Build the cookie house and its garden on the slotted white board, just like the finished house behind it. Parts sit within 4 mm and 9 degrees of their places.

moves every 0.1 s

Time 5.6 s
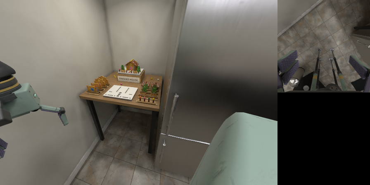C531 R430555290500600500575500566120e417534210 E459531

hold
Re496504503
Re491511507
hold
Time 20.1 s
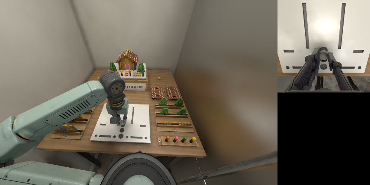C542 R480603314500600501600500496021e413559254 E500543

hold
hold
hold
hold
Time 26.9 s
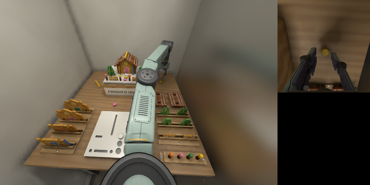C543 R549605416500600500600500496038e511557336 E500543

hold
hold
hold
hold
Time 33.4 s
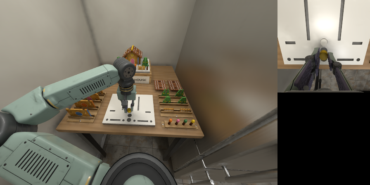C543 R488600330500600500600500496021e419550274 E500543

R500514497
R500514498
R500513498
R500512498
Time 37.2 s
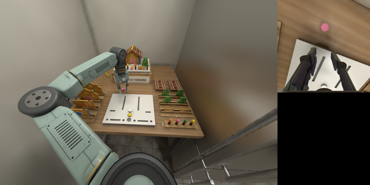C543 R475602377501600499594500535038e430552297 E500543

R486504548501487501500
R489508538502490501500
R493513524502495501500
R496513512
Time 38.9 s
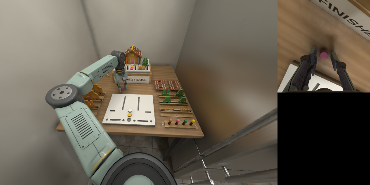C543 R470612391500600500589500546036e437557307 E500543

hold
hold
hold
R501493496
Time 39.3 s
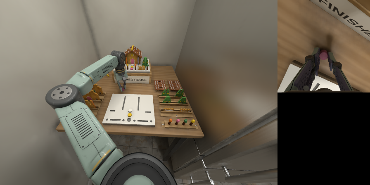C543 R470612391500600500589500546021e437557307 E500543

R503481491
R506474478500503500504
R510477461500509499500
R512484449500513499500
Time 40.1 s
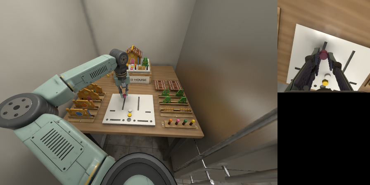C543 R479600359499600502597500524021e424550286 E500543

R514494443498512499500
R514495443499512500500
R515496444499513500500
R514501447498512499500
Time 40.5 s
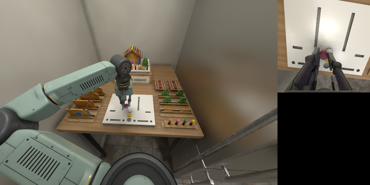C543 R485598335499600501600501507021e419549273 E500543

R511510456498510499500
R508517469499507500500
R505520484499504500500
R502516494
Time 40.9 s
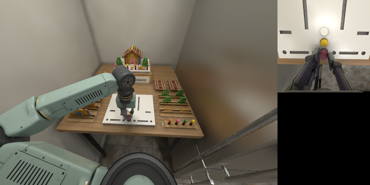C543 R488603322500600500600501496021e417553268 E500543

R500508499
hold
hold
R501503500
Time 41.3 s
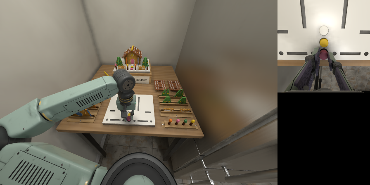C543 R488606321500600500600500496021e416554268 E500543

R500507501
R500508501
R500507500
R500504500
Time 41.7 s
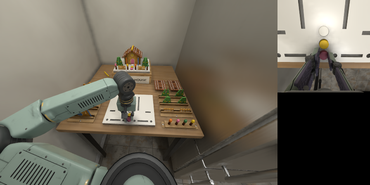C543 R488609321500600500600500496021e416556268 E500543

R500502500
hold
hold
R500500500500500500514
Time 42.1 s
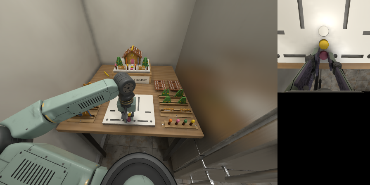C543 R488609321500600500600500496021e416556268 E500543

hold
hold
hold
hold
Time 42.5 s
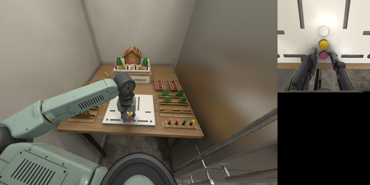C543 R488609321500600500600500496035e416556268 E500543

hold
R501498500
R505489499
R512480499500500500495e505484507
R527479498
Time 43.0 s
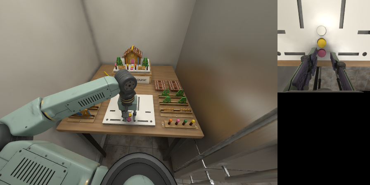C543 R491605321500600500600500496035e417553269 E500543

R542484497
R551488496
R552490495
R553491495500500499500
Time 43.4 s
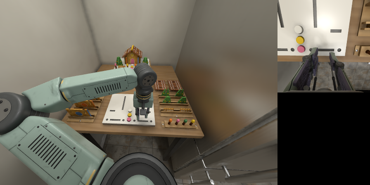C543 R510599319499600500600501496030e426543286 E500543

R554491495e535491549
R554491495e538497550
R553491496e542504550
R553491496e546498544
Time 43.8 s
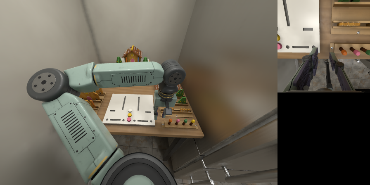C543 R532595318500600500600500496030e443540307 E500543

R551492496e547500539
R545495496e544505534
R539501496e538505526
R526507498
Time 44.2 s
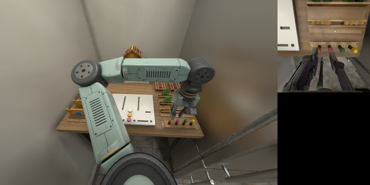C543 R552593316500600500600500496030e462541321 E500543

R514510499
R506508499
hold
R500500500
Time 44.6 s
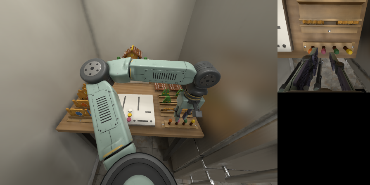C543 R555596315500600500600500496030e466541323 E500543

hold
R500502500
R500511500
R500521500
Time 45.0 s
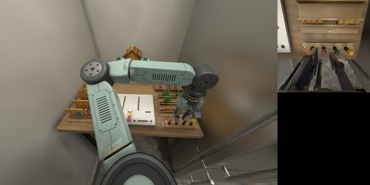C543 R555598316500600500600500496030e465542323 E500543

R500523500
R500518500500500500479
R500510500
hold
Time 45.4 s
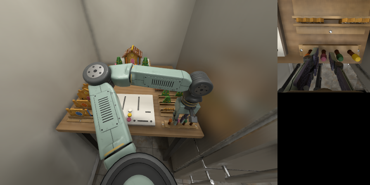C543 R555606316500600500600500496023e466545324 E500543

hold
hold
hold
R500497500
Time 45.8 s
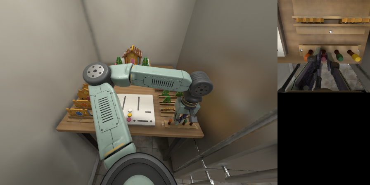C543 R555605316500600500600500496013e465545324 E500543

R500487500500500500495
R499474500
R496460500
R489454500
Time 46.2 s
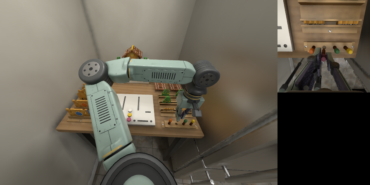C543 R554593316500600500600500496013e465541323 E500543

R473461501
R456474502
R444490503
R440502503
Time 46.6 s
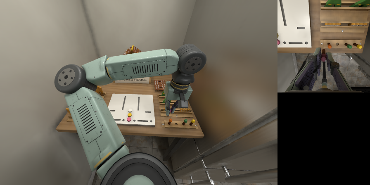C543 R536584316501600500600499496013e450542314 E500543

R439508503e447513456
R440509503e449505446
R439509502e454500438
R441509502e461502437
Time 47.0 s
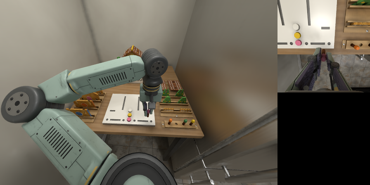C543 R511587317501600500600499496013e429546293 E500543

R440508502e467504436
R440508502e474502435
R440508502e480506440
R440508503e486501440
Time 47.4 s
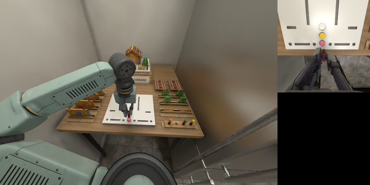C543 R486591318501600500600499496013e417548266 E500543

R440508503e490506447
R442509503e494504452
R446511502e498502460
R454512502e499504470
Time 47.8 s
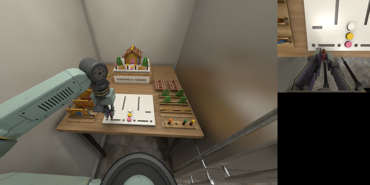C543 R463595319501600500600499496013e415550246 E500543

R468515502e498510482
R482516502
R493511501
hold
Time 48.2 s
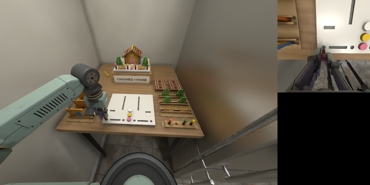C543 R456599320500600500600500496013e414553241 E500543

hold
hold
R501502504
R501505507
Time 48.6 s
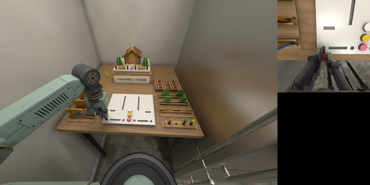C543 R456600320500600500600500496013e414554242 E500543

R500507506
R500506503
R500506501
R500506500
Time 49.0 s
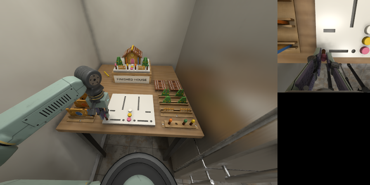C543 R456603322500600500600500496013e414555243 E500543

hold
hold
R500500500
hold
R500500500500500500514
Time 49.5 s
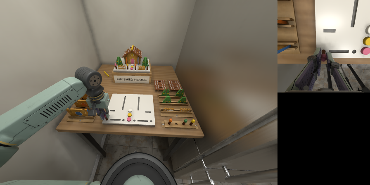C543 R456604322500600500600500496013e414555243 E500543

hold
hold
hold
R500498500
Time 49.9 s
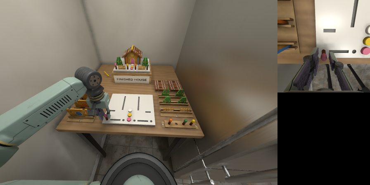C543 R456603322500600500600500496027e414555243 E500543

R500487500
R503476500
R518475499
R536481498500500500503
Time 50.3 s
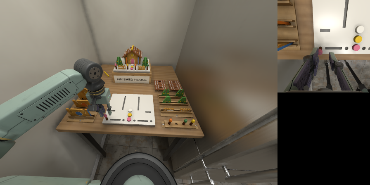C542 R461595321500600500600500496027e415551245 E500543

R549490497e507478525
R556495497e508478531
R558498496e510479535
R558499496e514479539
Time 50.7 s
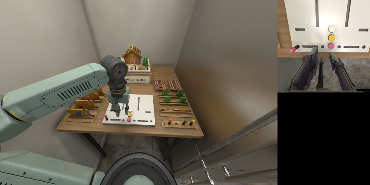C543 R484593320499600500600501496030e418542257 E500543

R558500497e514488547
R559500497e516498556
R559500497e519506562
R559499496e526501561
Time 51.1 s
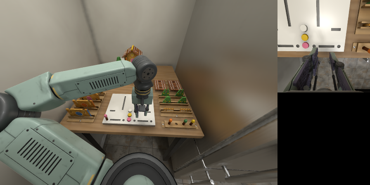C543 R509593319499600500600501496030e425539279 E500543

R559499496e533501561
R560499497e540498558
R559499497e545503556
R559499497e550501552
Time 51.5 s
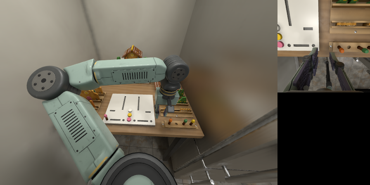C543 R533592317499600500600501496030e442538304 E500543

R559499497e553506549
R558499497e555501540
R559499496e558505536
R557500497e559506530
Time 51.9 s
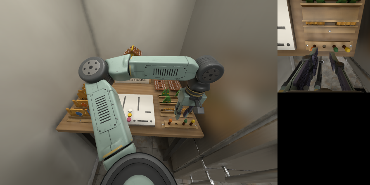C543 R555592316499600500600501496030e466539322 E500543

R552503497e553505522
R544506498
R531510499
R518512500
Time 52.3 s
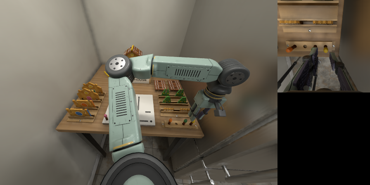C543 R574595315499600500600501496030e485540329 E500543

R506509501
hold
hold
R500500500
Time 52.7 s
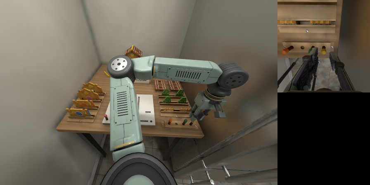C543 R575596315500600500600500496030e487541330 E500543

R500502500
R500512500
R500521500
R500523500
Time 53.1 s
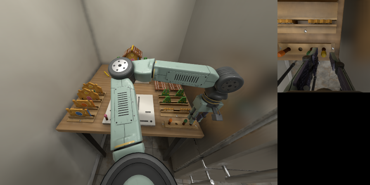C543 R575602315500600500600500496030e487543331 E500543

R500517500
R500509500
R500503500
hold
R500500500500500500479
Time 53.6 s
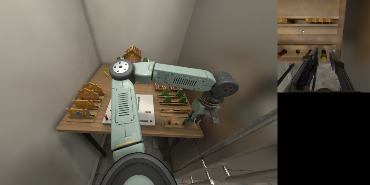C543 R575605315500600500600500496030e487545331 E500543

hold
hold
hold
hold
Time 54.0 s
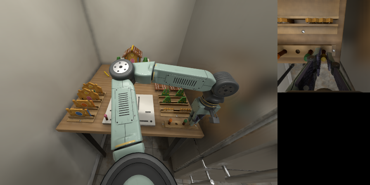C543 R575605315500600500600500496015e487545331 E500543

hold
R500498500
R500487500500500500495
R499475500
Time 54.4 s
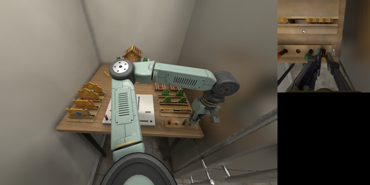C543 R576603315500600500600500496013e487544331 E500543

R496462500
R491454501
R475459501
R459472502500500500500
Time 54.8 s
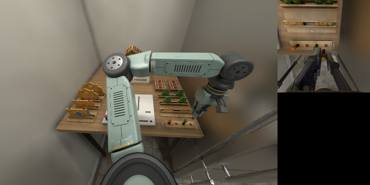C542 R571587315500600500600500496013e482538328 E500543

R447489502
R442501502
R442508503
R442509503
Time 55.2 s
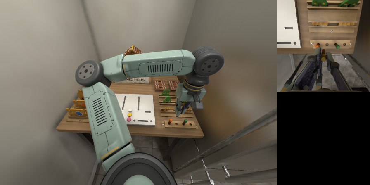C543 R548585316501600501600499496013e460543321 E500543

R440510502e443512464
R442509502e446504456
R442508502e449502449
R442508502e452503443
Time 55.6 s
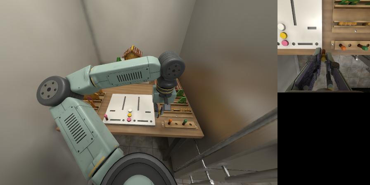C543 R524589317501600500600499496013e436548303 E500543

R441509502e458499437
R442508502e465504439
R442508503e471503438
R443509503e477508442
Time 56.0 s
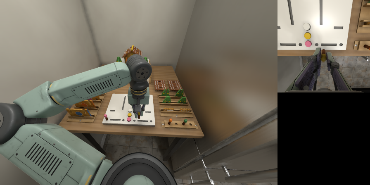C543 R499592318501600500600499496013e420549277 E500543

R450511502e485502448
R457513502e490503457
R470515502e493506472
R484515501
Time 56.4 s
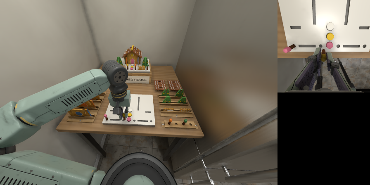C542 R482597319501600500600499496013e415552259 E500543

R494510500
hold
hold
hold
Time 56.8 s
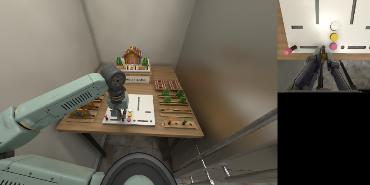C543 R480600319500600500600500496013e415553258 E500543

R500503504
R500505508
R500506507
R501506503
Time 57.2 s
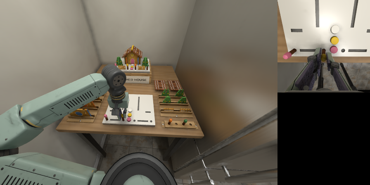C543 R480601321500600500600500496013e415554259 E500543

R501507500
R500506499
R500503500
R500501500
